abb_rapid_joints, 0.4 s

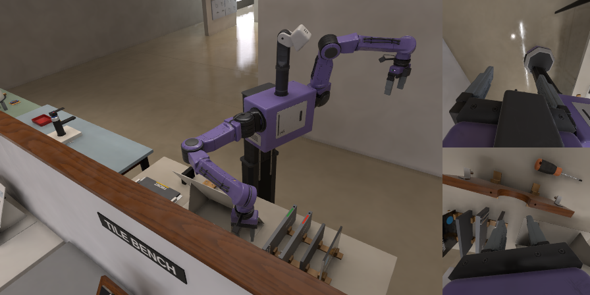R joints 93 89 86 97 55 107 17, 438 -525 221, 0 0 -100, -70 -72 0, 44. L joints 169 -14 -52 101 48 -100 -23, 345 464 499, 0 0 -100, 0 -100 0, 94. Torso joints 803. Base. Camera 1065 -977 1157, -71 43 -56, 55 83 -6
T_ROB_R: MoveAbsJ [93.0,89.5,85.5,96.7,55.3,107.4,17.3], vmax, fine, tool0;
T_ROB_R: g_MoveTo 43.8;
T_ROB_L: MoveAbsJ [169.5,-13.9,-52.4,101.5,47.8,-100.3,-22.9], vmax, fine, tool0;
T_ROB_L: g_MoveTo 94.0;
Set_torso [803.3];
Set_base [0.0,0.0,0.0];

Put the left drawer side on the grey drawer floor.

T_ROB_R: MoveAbsJ [92.3,76.3,84.8,96.5,56.6,105.5,46.8], vmax, fine, tool0;
